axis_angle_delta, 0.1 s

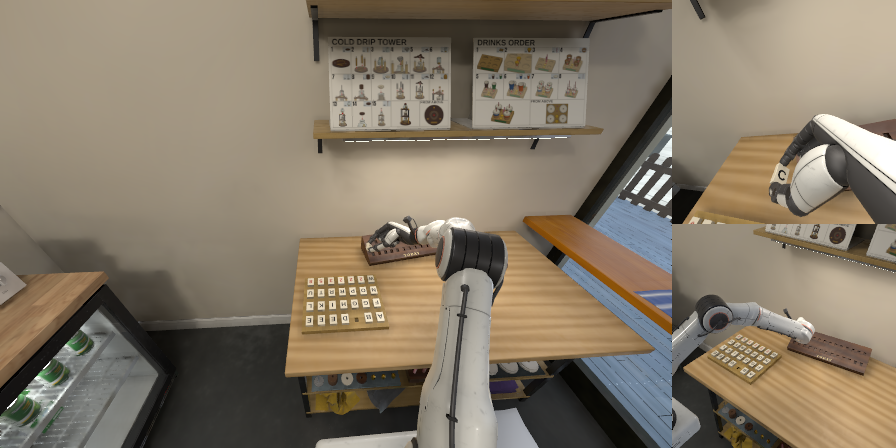R 801 -63 157, 4 76 -65, 99 -9 -5, 18, tips 21 40 177, 21 94 178, 9 64 89, -14 60 80, -31 60 72. Base. Camera 31 149 805, 82 -6 -57, -7 -100 0

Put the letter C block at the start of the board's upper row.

position: 2.8 -0.7 0.4; rotation: -0.71 -0.71 0.02 18.3; gripper: 0.2; thumb: 0.1 1.3 -0.3; index: 0.2 -1.3 -0.3; middle: 0.0 -0.1 0.0; ring: 0.0 0.0 0.0; little: 0.1 0.0 0.0
base: 0.0 0.0 0.0
